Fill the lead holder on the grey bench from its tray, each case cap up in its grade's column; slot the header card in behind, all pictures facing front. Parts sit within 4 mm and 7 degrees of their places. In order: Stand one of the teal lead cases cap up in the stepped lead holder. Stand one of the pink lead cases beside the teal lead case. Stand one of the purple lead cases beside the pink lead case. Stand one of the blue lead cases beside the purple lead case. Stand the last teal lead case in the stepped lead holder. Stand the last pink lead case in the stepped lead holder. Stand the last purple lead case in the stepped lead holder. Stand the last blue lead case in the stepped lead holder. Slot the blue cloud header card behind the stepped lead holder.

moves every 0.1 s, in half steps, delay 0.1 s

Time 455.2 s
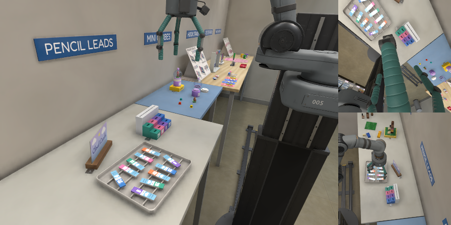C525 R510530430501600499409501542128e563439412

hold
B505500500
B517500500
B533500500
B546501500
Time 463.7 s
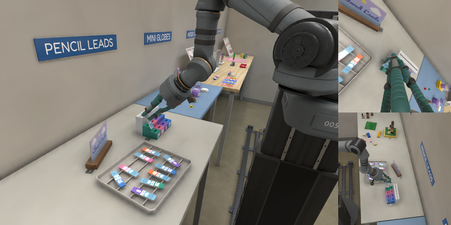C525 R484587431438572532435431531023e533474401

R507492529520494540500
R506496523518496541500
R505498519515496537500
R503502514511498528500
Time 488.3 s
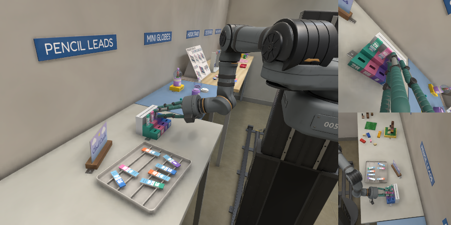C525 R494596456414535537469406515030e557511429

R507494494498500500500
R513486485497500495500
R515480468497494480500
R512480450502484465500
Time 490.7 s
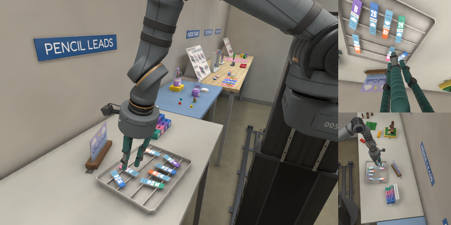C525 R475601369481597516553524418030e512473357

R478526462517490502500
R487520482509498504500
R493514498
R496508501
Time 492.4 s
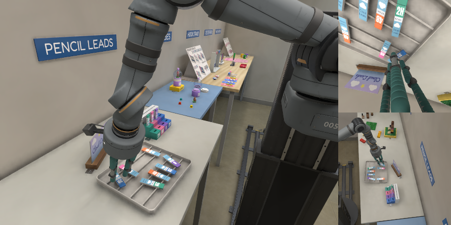C525 R468608368479594527557534425030e506484346

R497514503
R499508504
R506504507
R513502509
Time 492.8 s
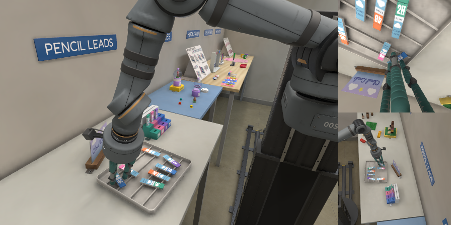C525 R467611368480594527557534425030e505487346

R510500508
R502498501500496500500
R497492497500472500500
R498484492500450500500
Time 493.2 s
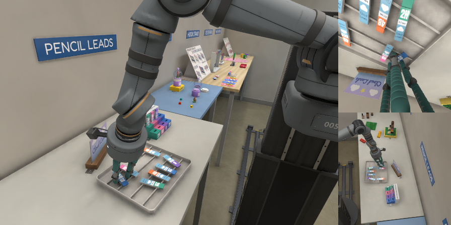C525 R469611370479594527557534426030e507487347

R511480487500464500500
R522482482500488500500
R524492480500498500500
R522496480
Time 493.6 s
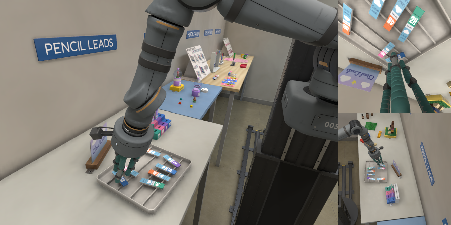C525 R471607367473594521574534442030e514484347

R518498487
R511500495
R504502499
hold
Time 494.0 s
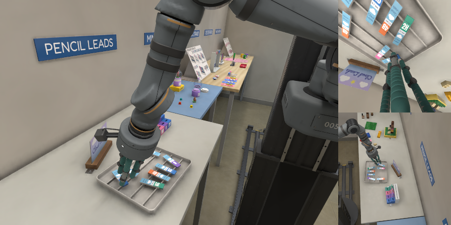C525 R474607364473594521574534442030e518483344

hold
hold
hold
R495502497500522500500
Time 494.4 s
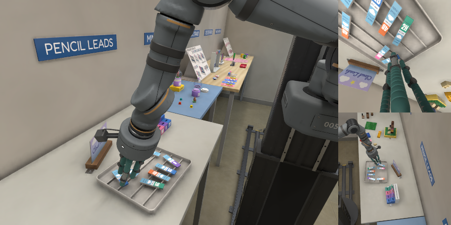C525 R474607364473594521574534442030e518483344

R494504491500540500500e472502478
R494508493500528500500e480508484
R498508499500510500500
R499510504
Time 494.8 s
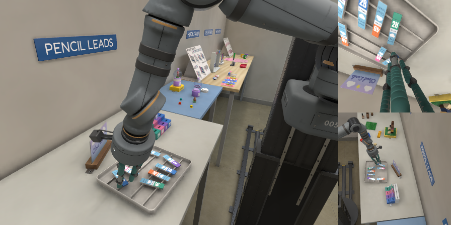C525 R473608363478594526562534429030e513484341

R497514505
R495514505
R496510501
R498504500
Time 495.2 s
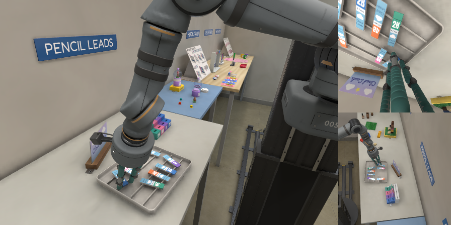C525 R473611364478594526561534429030e512487342

hold
hold
R502502500500500500489
R501502498
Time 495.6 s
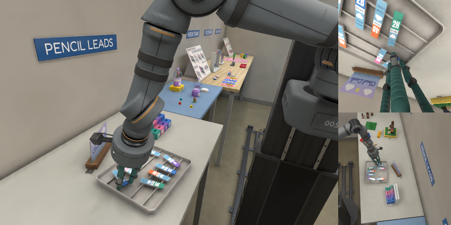C525 R473611364477594526561534429030e512487342

hold
hold
hold
R500500502
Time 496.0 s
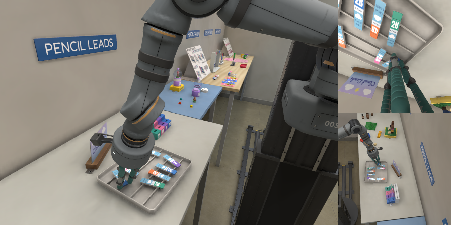C525 R473611364477594526561534429023e512487342

R501492506500502500500
R505482513496506499505
R514470540488516501500
R523462570482530502500
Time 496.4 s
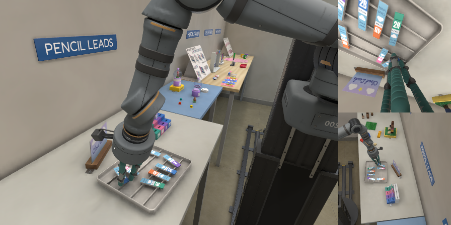C525 R474608366478595524559533426023e512485344

R533460595477544506500
R537462608474552511500
R538468614473556515500
R538470614475560516500
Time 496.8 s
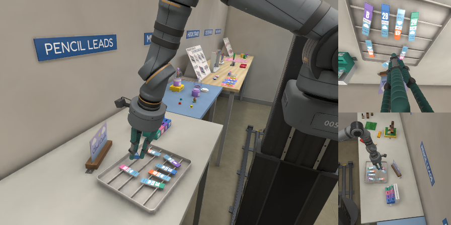C525 R481600387479597515528521406023e517475363

R538474612478562518500
R535476609479564522500
R532476607479566524500
R529476604479566526500
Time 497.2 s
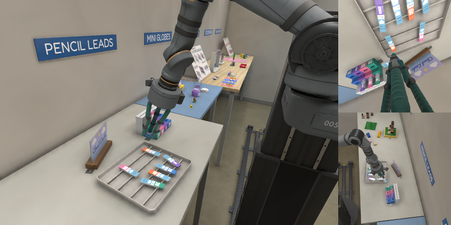C525 R488594411470595510479504402023e527471384

R526480599478564528500
R525480595479564532500
R524480589477564534500e552508561
R520482584478562536500e546512563
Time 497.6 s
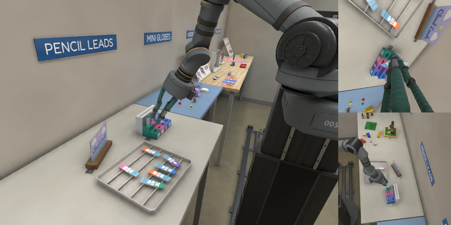C525 R494590432455588513437479425023e538470399

R517484580477560541500e547520557
R514486575476558545500
R513486569475554547500
R509488562475550551500
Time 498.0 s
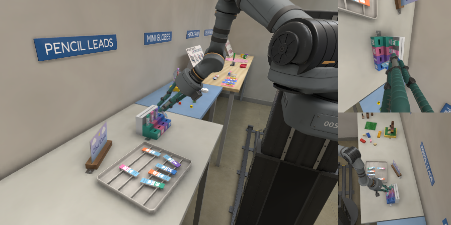C525 R498586449437574523423446465023e549475412

R505492556474544556500
R502494551475538558500
R499498539478532555500
R496504528481524548500
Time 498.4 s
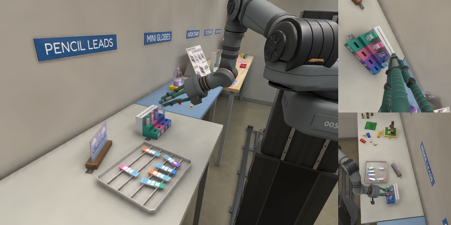C525 R499585462421551534447415501023e558487424

R494510516486516536500
R494514508493508522500
R494512501496504509500
R498508499
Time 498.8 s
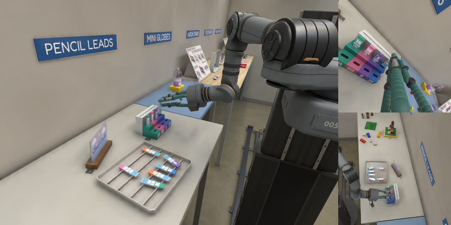C525 R498587465415534539469406514023e562502429

R500504498500500500500
hold
hold
hold
hold
